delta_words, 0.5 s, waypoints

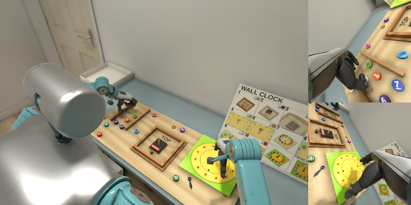R 221 652 451, 0 100 0, 9 0 100, 96, tips 15 -12 123, 21 106 124, 4 106 125. L -178 732 854, 0 100 -1, -85 0 -52, 21, tips 16 -22 106, 17 -71 107, 6 -44 73. Base. Camera 801, -3 62 78, 100 4 0

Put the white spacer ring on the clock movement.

R right 0i500500500m500500500 L left 16 down 10 away 23 ccw 9t501500500i500500500m500500501
